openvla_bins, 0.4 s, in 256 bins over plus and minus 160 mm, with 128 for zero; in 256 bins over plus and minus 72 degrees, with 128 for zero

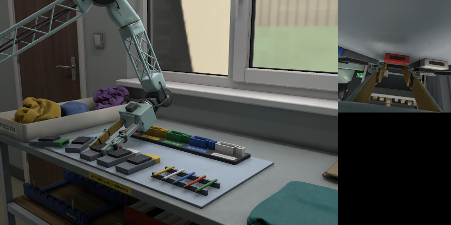R -241 125 1288, -59 55 -59, 76 14 -63, 57. Base. Camera 439, 0 -98 -22

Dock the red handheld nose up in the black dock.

128 119 126 128 128 128 63 128 128 128
